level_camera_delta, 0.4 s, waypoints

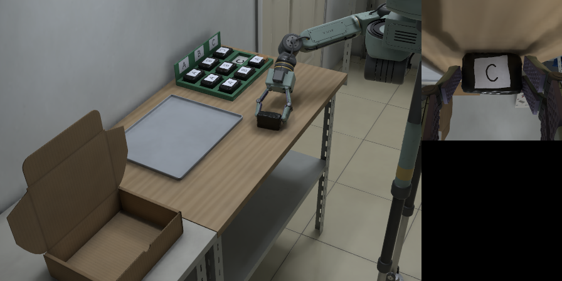R 139 965 1442, -31 57 -76, 92 0 -38, 76. Base. Camera 999, -3 59 81, 100 5 0

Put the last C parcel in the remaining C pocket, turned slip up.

R493454532513488496496
